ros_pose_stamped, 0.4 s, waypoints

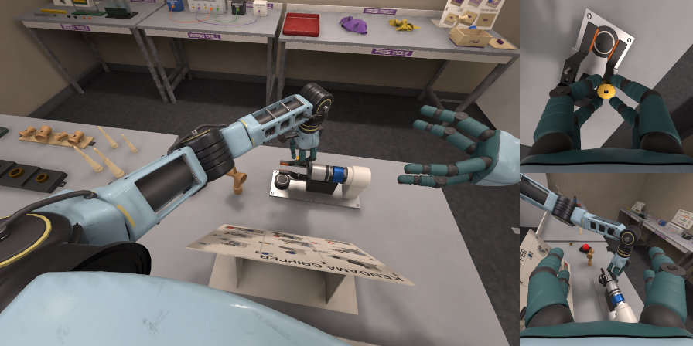R 455 -150 1223, 17 96 -20, 97 -13 21, 112, tips 19 -66 131, 19 66 131, -19 66 131, -19 -66 131. L 585 53 961, 0 0 -100, 79 61 0, 10, tips 19 13 131, 19 -13 131, -19 -13 131, -19 13 131. Base. Camera 123 25 1480, 55 21 -81, 36 -93 0
right_pose: {position: {x: 0.4554, y: -0.1503, z: 1.2227}, orientation: {x: -0.537, y: -0.558, z: -0.526, w: 0.351}}
right_gripper: {position: 0.1117}
right_thumb: {thumb_x: 0.0186, thumb_y: -0.0659, thumb_z: 0.1312}
right_index: {index_x: 0.0186, index_y: 0.0657, index_z: 0.1312}
right_middle: {middle_x: -0.0186, middle_y: 0.0657, middle_z: 0.1312}
right_ring: {ring_x: -0.0186, ring_y: -0.0657, ring_z: 0.1312}
left_pose: {position: {x: 0.5848, y: 0.0529, z: 0.9612}, orientation: {x: 0.442, y: 0.897, z: 0.000, w: 0.001}}
left_gripper: {position: 0.0100}
left_thumb: {thumb_x: 0.0188, thumb_y: 0.0129, thumb_z: 0.1307}
left_index: {index_x: 0.0186, index_y: -0.0133, index_z: 0.1313}
left_middle: {middle_x: -0.0186, middle_y: -0.0131, middle_z: 0.1314}
left_ring: {ring_x: -0.0186, ring_y: 0.0127, ring_z: 0.1308}
base: {forward: 0.0000, left: 0.0000, turn_left: 0.000}

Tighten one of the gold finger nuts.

right_pose: {position: {x: 0.4554, y: -0.1502, z: 1.2227}, orientation: {x: -0.537, y: -0.558, z: -0.526, w: 0.351}}
left_pose: {position: {x: 0.5845, y: 0.0526, z: 0.9609}, orientation: {x: -0.076, y: 0.997, z: 0.000, w: 0.001}}
left_gripper: {position: 0.0079}
left_thumb: {thumb_x: 0.0188, thumb_y: 0.0109, thumb_z: 0.1312}
left_index: {index_x: 0.0186, index_y: -0.0105, index_z: 0.1314}
left_middle: {middle_x: -0.0186, middle_y: -0.0102, middle_z: 0.1314}
left_ring: {ring_x: -0.0186, ring_y: 0.0107, ring_z: 0.1312}
base: {forward: 0.0002, left: -0.0001, turn_left: 0.000}
